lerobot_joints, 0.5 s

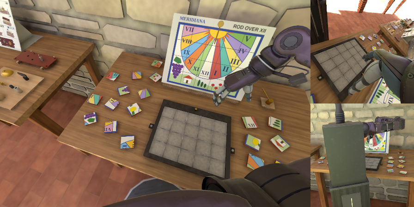R joints -39 92 40 114 117 -79 -53, 335 -316 1054, -15 -15 -98, 19 97 -18, 81, tips 13 -11 103, 20 89 104, 5 90 105, -9 34 56, -18 32 50. Torso joints 722. Base. Camera 120 -17 1431, 55 -11 -83, -19 -98 0
{"j1.pos": -38.7, "j2.pos": 92.4, "j3.pos": 39.7, "j4.pos": 114.0, "j5.pos": 117.0, "j6.pos": -78.9, "j7.pos": -53.0, "grip.pos": 100, "thumb_x.pos": 12.6, "thumb_y.pos": -10.6, "thumb_z.pos": 103.2, "index_x.pos": 19.8, "index_y.pos": 88.9, "index_z.pos": 104.3, "middle_x.pos": 5.3, "middle_y.pos": 89.6, "middle_z.pos": 105.3, "ring_x.pos": -8.5, "ring_y.pos": 34.0, "ring_z.pos": 55.6, "little_x.pos": -18.1, "little_y.pos": 32.4, "little_z.pos": 50.1, "t1.pos": 722.0, "forward.pos": 0.0, "left.pos": 0.0, "turn_left.pos": 0.0}

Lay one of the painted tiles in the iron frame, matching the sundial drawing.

{"j1.pos": -2.8, "j2.pos": 105.8, "j3.pos": -11.4, "j4.pos": 111.1, "j5.pos": 132.5, "j6.pos": -76.7, "j7.pos": -86.0, "grip.pos": 100, "thumb_x.pos": 12.5, "thumb_y.pos": -10.3, "thumb_z.pos": 103.3, "index_x.pos": 19.9, "index_y.pos": 89.0, "index_z.pos": 104.3, "middle_x.pos": 4.8, "middle_y.pos": 89.6, "middle_z.pos": 105.3, "ring_x.pos": -8.6, "ring_y.pos": 34.3, "ring_z.pos": 56.2, "little_x.pos": -17.6, "little_y.pos": 32.3, "little_z.pos": 50.5, "t1.pos": 722.7, "forward.pos": 0.1, "left.pos": -0.2, "turn_left.pos": 0.0}
